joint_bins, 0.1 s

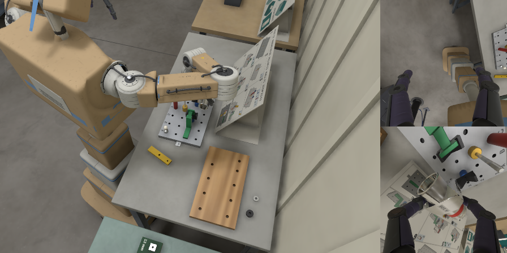R joints 92 53 -109 125 -74 -30 88, 373 -346 152, 34 -10 -93, 31 95 1, 63, tips 0 -40 146, 0 40 146. L joints 135 28 -107 108 -83 39 -104, 347 217 397, 0 0 -100, 0 -100 0, 126, tips 0 75 146, 0 -74 147. Torso joints 668. Base. Camera -354 -780 1207, 44 32 -84, 59 -81 0

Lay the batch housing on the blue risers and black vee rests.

135 113 117 135 129 128 150 98 128 128 128 128 128 128 128 128 128 128 128 128 128 255 128 128 128 128 128 128 128 128 128 128
